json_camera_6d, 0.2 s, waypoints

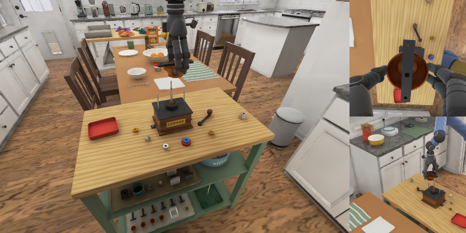R 4 -214 658, 1 79 61, 33 57 -75, 92, tips 0 -60 177, 15 55 178, -15 55 178. Base. Head -3 38. Camera 527, 0 -79 -62
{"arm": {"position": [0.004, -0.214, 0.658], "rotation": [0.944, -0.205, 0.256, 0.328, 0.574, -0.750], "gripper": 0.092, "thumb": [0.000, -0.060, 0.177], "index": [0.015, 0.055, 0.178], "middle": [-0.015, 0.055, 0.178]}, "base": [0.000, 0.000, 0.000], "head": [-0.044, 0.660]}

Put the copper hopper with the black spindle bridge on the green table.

{"arm": {"position": [0.024, -0.213, 0.701], "rotation": [0.945, -0.206, 0.255, 0.328, 0.576, -0.749], "gripper": 0.078, "thumb": [0.000, -0.043, 0.176], "index": [0.015, 0.041, 0.177], "middle": [-0.015, 0.044, 0.177]}, "base": [0.000, 0.000, 0.000], "head": [-0.041, 0.661]}
